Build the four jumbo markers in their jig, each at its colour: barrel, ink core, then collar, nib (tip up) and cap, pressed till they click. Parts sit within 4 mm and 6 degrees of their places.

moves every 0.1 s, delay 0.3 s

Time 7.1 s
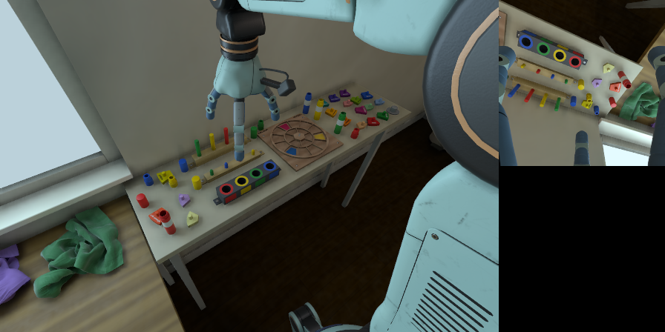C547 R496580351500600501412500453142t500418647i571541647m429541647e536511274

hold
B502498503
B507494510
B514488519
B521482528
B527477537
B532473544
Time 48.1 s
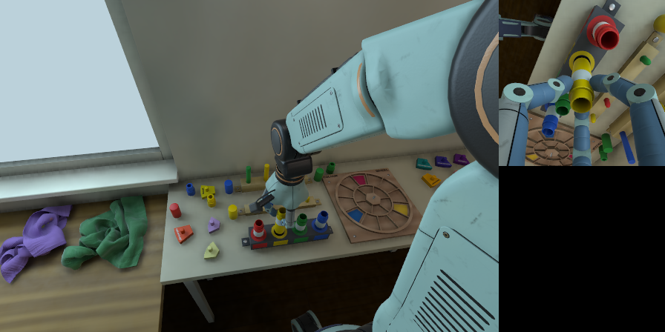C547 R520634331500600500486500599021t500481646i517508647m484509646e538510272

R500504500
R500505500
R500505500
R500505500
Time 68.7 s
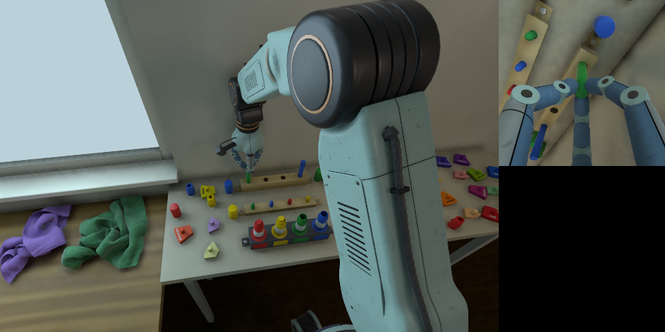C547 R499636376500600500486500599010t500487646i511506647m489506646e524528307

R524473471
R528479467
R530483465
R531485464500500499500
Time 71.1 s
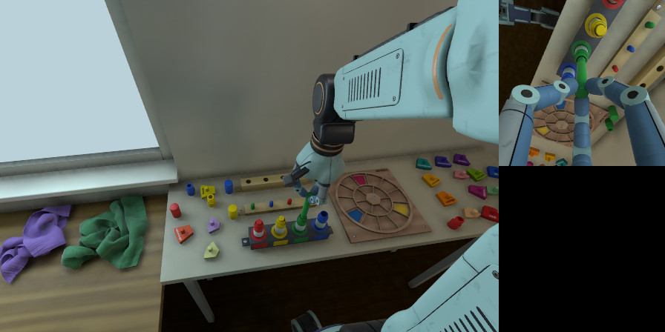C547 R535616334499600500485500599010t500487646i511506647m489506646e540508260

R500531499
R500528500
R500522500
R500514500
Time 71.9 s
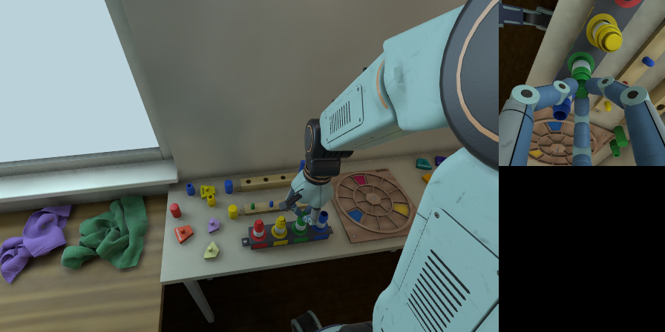C547 R535637334499600500485500599010t500487646i511506647m489506646e539510275

Rt500506497i492495495m508495495
Rt500502499i497498499m503498499
R500499500t500499500i501501500m499501500
R500498500t500497500i503502500m497502500
R500496501t500495500i504503500m496502500
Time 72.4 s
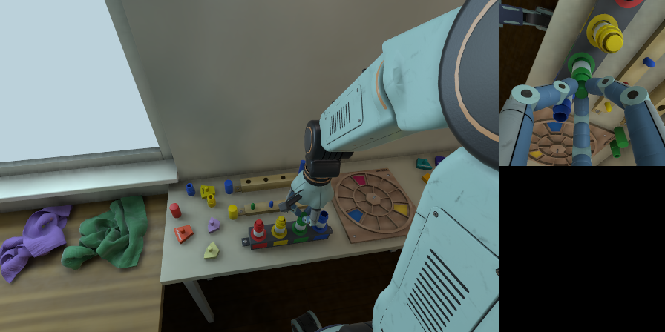C547 R535637334499600500485500599010t500486646i511506647m489506646e539510275

R500489505t500492500i508504500m492505500
R501483511t500495500i506503500m494504500
R504481526t500497500
R506483541m499501500
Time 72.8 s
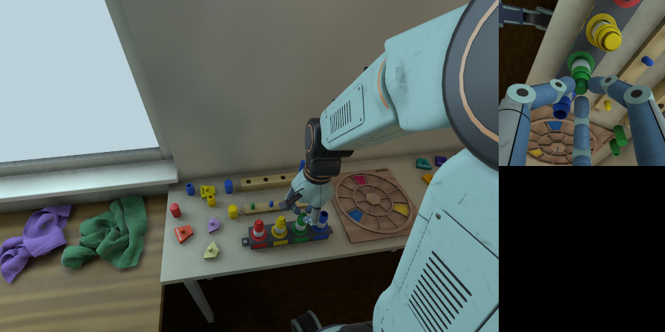C547 R535636334499600500485500599018t500482646i515509647m485508647e539510274

R507487551
R507492553
R508497552
R508500552501500499500
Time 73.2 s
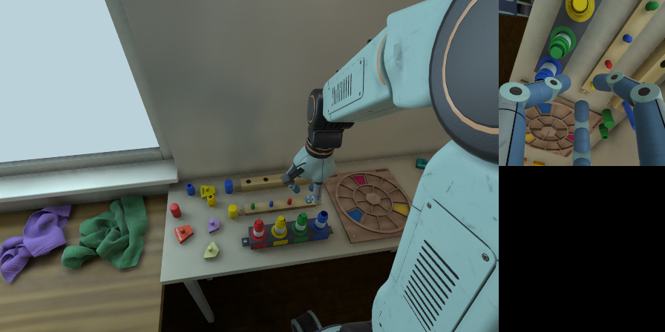C547 R537628348499600500485500599029t500478646i520511647m480511647e539511278

R507505549
R506509543
R504512529
R502513516
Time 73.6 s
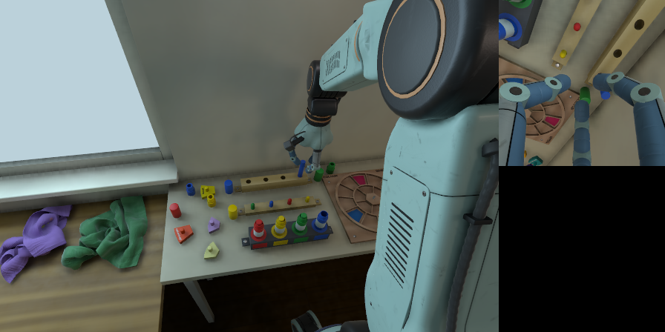C547 R540626371500600499485501599029t500478646i520511647m481511647e539518295

R501509506
hold
hold
hold
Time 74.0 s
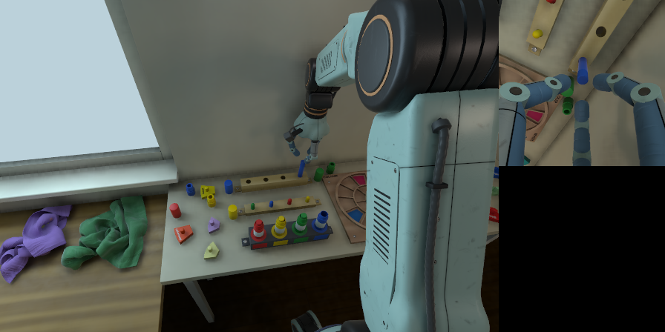C547 R542631382500600500485500599029t500478646i520511647m481511647e540525307

R499503500
R500507500
R500510500
R500511500
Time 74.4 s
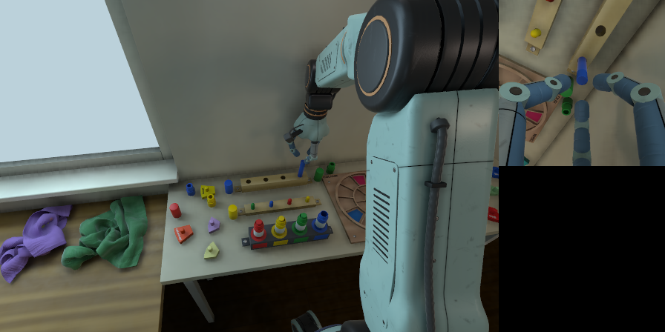C547 R542632383500600500485500599029t500478646i520511647m481511647e540525308

R500511500
R500509500t500504500i495498500m504497500
R500506500
R500503500t500504500i495497500m505497500
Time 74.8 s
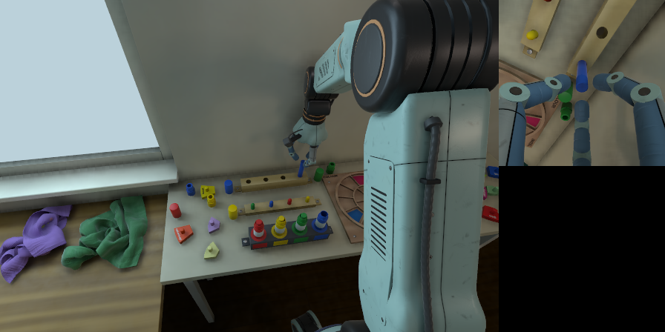C547 R542636382500600500485500599029t500478646i520511647m481511647e540526309

Rt500504500i495497500m505498500
Rt500504500i495497500m505498500
R500500500t500504501i495497500m505497500
Rt500504501i495497500m505497500
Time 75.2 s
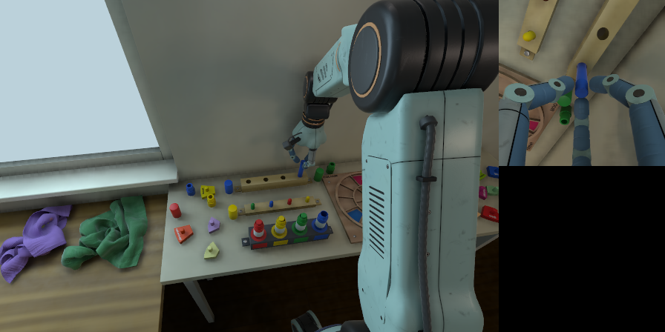C547 R542639383500600500485500599019t500482646i515509647m485508647e540527311

Rt500501499i497498498m502498498
Rt500504497i493496496m506496496
R500499500t500508495i490494493m510494493
R500490500t500509495i489494493m512494493
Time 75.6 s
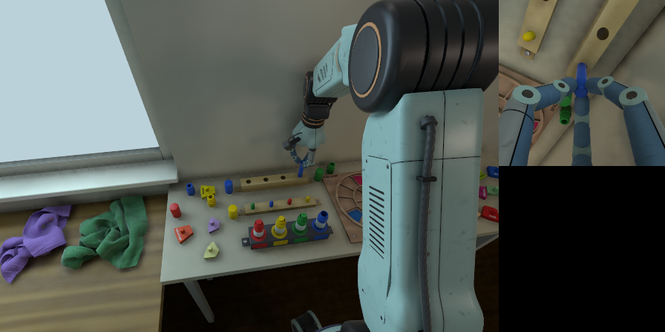C547 R542639383500600500485500599012t500485648i511507648m488507648e540527311

R500480499
R501469493t500508496i490494494m511494494
R502462485
R505464472
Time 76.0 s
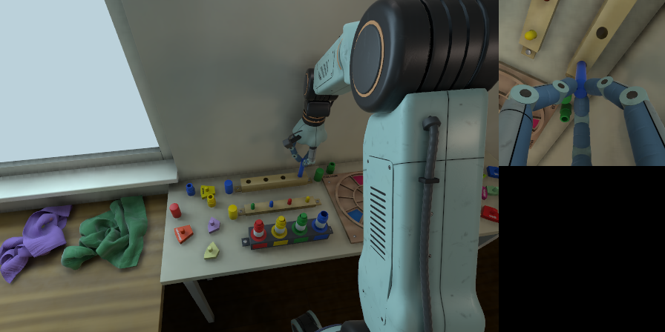C547 R542636382500600500485500599010t500486646i510506646m489506646e540527310

R507472460
R507477454500500499500
R507481453
R507484451
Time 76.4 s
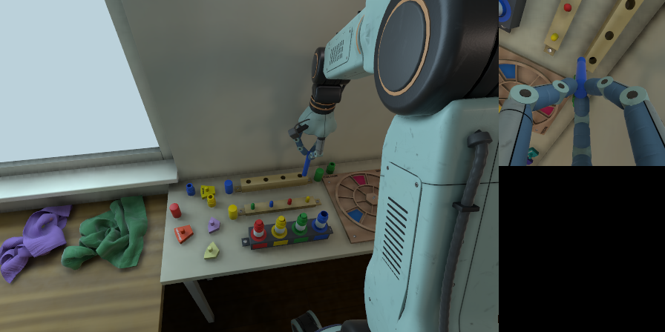C547 R544621373500600501485499599010t500486646i510506646m489506646e540519298

R507487452
R507491454
R506495459
R505501471
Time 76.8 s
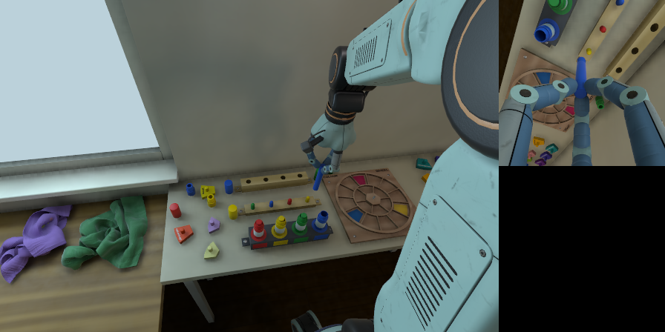C547 R547613352501600502485499599010t500486646i510506646m489506646e540511277

R503505483
R501505493
hold
hold
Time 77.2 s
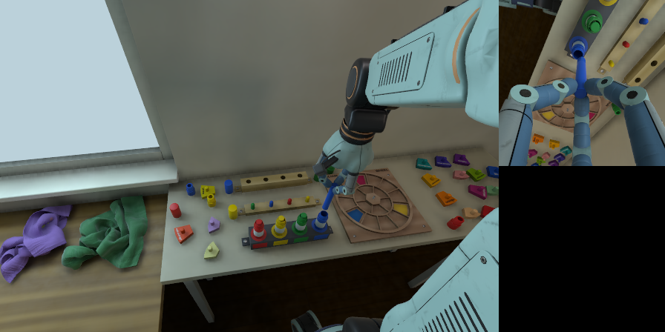C547 R549612337501600501485499599010t500486646i510506646m489506646e539508261

R500500500
hold
R500502501499500500500
R500505502498500501500
R500507501
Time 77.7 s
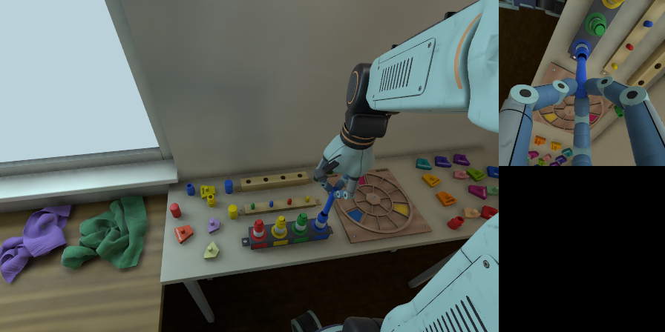C547 R549613336501600501485499599010t500486646i510506646m489506646e539508260

R500509500
R500514500
R500519500
R500526500
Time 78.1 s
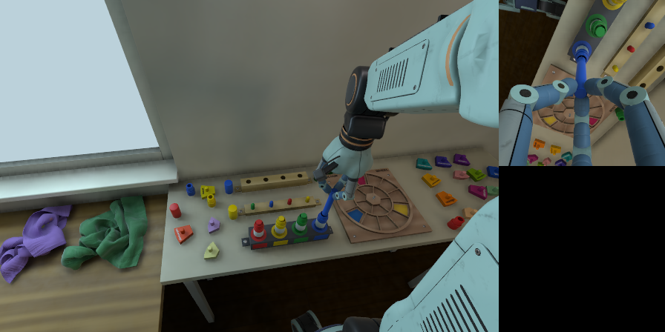C547 R549615336500600499485501599010t500486646i510506646m489506646e539508262

R500530500
R500532500
R500529500
R500521500
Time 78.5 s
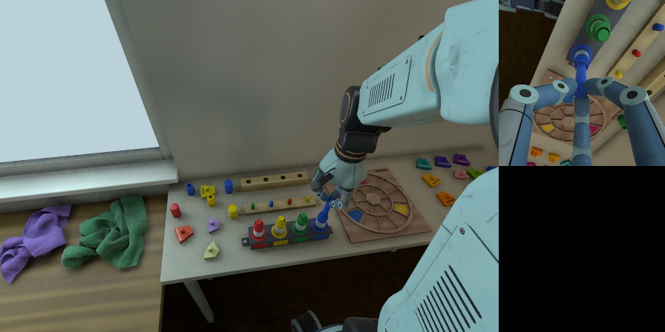C547 R549625336500600499485501599010t500486646i510506646m489506646e540509267

R500514499
R500507499
hold
hold
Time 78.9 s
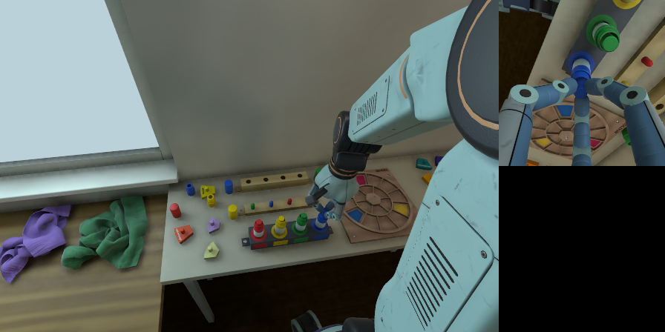C547 R549636336500600499485501599010t500486646i510506646m489506646e540511277

Rt500506497i493496496m508495496
R500499500t500502499i497499499m503498499
R500498500t500499500i501500500m499501500
R501497500
R505491501t500497500i502501500m498501500
R512485501t500496500i504502500m496502500
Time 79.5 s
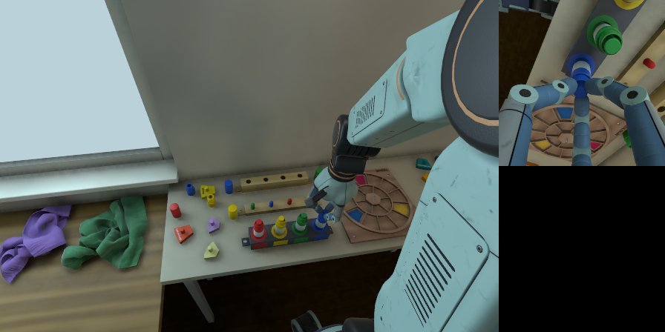C547 R549637336500600499485501599011t500485646i511506646m489506647e540511278

R527486501t500489500i511507500m490506500
R541491502t500492500i509506500m491505500
R548496503
R551500502
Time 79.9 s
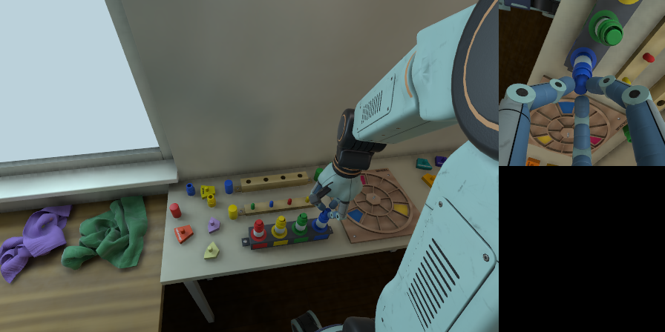C547 R552633336500600499485501599016t500482646i513507647m486508647e540510275

R551502502501500499500
R550504502
R551505502
R553506503
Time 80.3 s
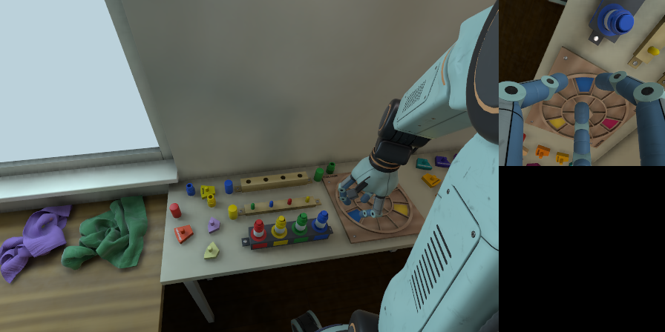C547 R572631337499600499485501599035t500474646i522513647m478513647e544511279

R552506503
R552507502
R551509502
R551510503
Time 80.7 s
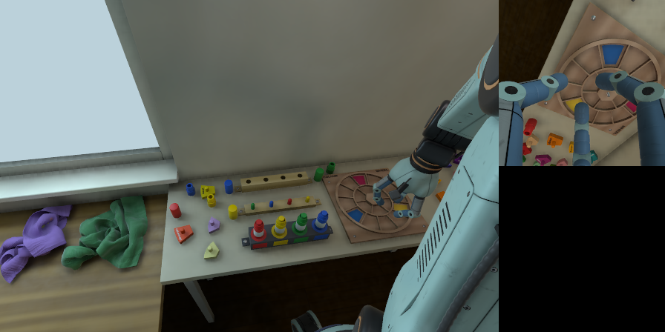C547 R594632338499600500485500599036t500474646i522513647m478513647e553514287

R550510503
R551511503
R551513502
R549515502
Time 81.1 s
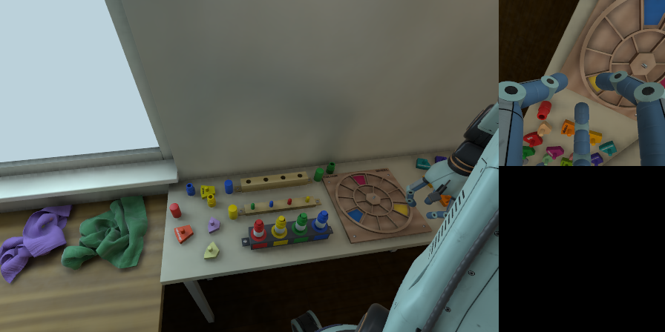C547 R614635339499600500485500599036t500474646i522513647m478513647e566519295

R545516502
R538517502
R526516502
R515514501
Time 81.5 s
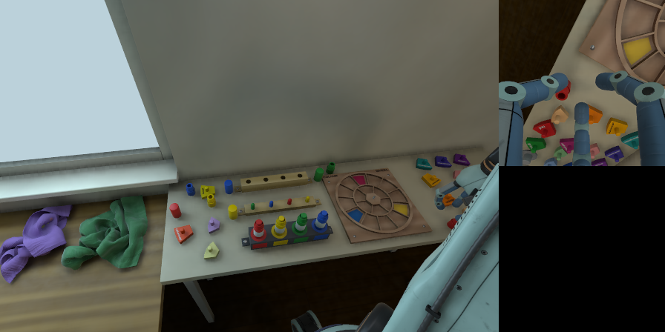C547 R639641340500600499485500599036t500474646i522513647m478513647e581528300

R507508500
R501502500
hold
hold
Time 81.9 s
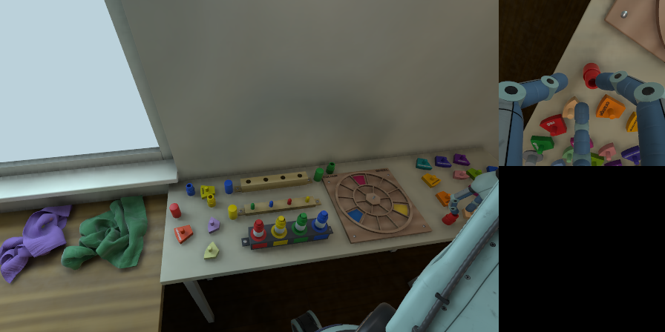C547 R652648340500600499485501599036t500474646i522513647m478513647e591535303

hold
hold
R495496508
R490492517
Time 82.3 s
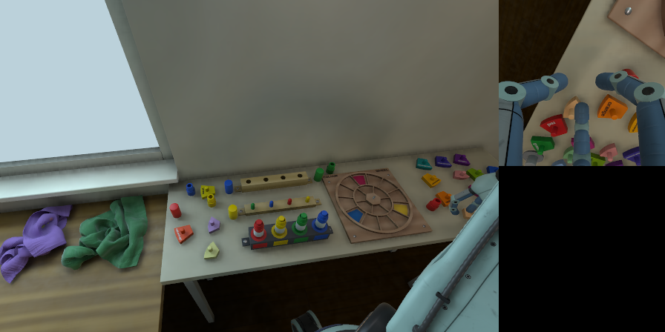C547 R652649340500600500485500599036t500474646i522513647m478513647e592536303

R485494527
R482499533
R484505527
R490507517
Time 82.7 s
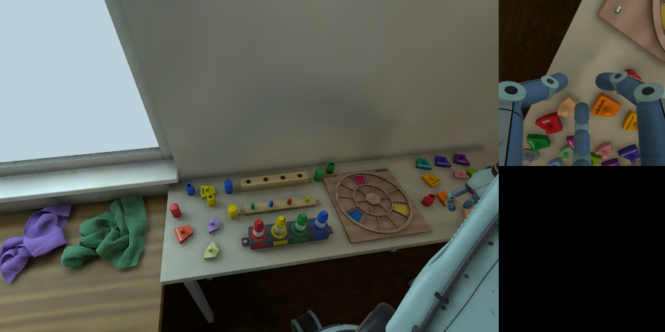C547 R650647344500600500485500599036t500474646i522513647m478513647e590535304

R495505508
hold
hold
hold
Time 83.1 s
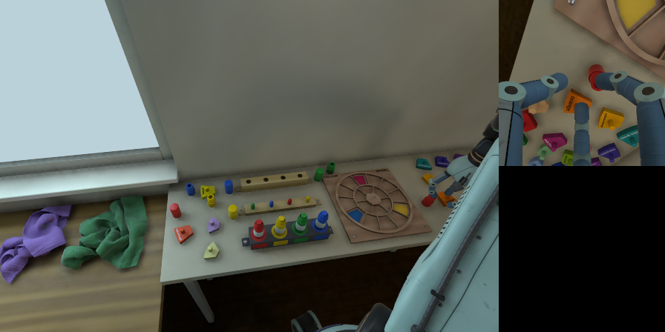C547 R644648355500600499485501599036t500474646i522513647m478513647e587538309

R499502505
R498505509
R498507510
R498509508
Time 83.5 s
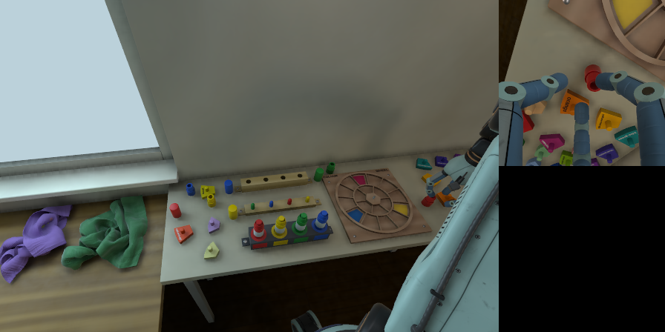C547 R643649356500600500485500599036t500474646i522513647m478513647e587538310

R499510505
R499511503
R500511501
R500509500t500504500i496497500m505498500
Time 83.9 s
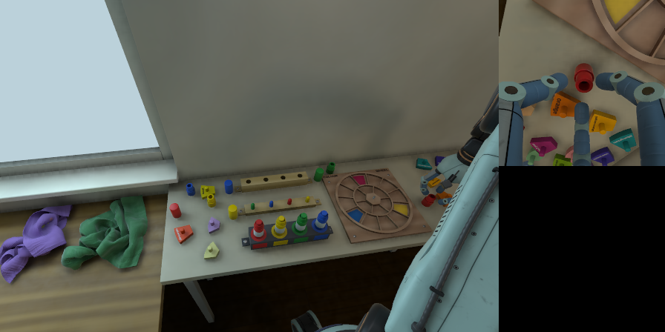C547 R642652360500600500485501599036t500474646i522513647m478513647e588541312

R500506500
R500504500t500504501i496497500m505497500
Rt500504501i495497500m505497500
Rt500505500i495498500m504497500
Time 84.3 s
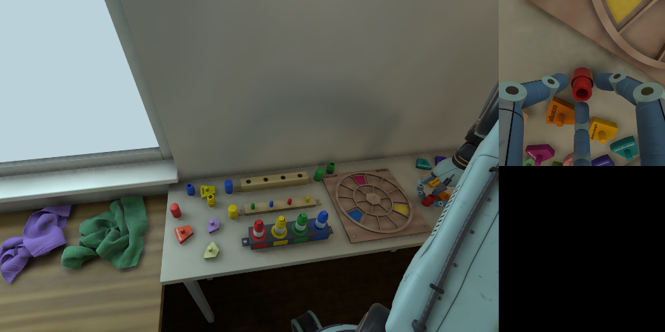C547 R642656360500600500485500599032t500476646i521512647m479512647e589543314

Rt500506500i495498500m505497500
Rt500506500i495497500m505497500
Rt500501499i498499499m502499499
Rt500507496i490494494m510494494
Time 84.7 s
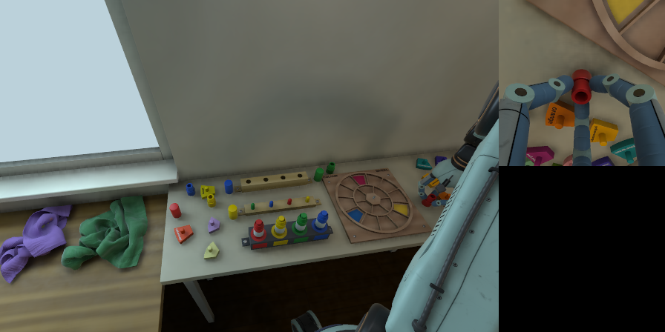C547 R642657360500600500485500599020t500481647i515509647m485509647e589543314

R500499500t500513492i482489488m517490488
R499489500t500518491i478487486m521487486
R496478499t500517491
R485468496m520488487
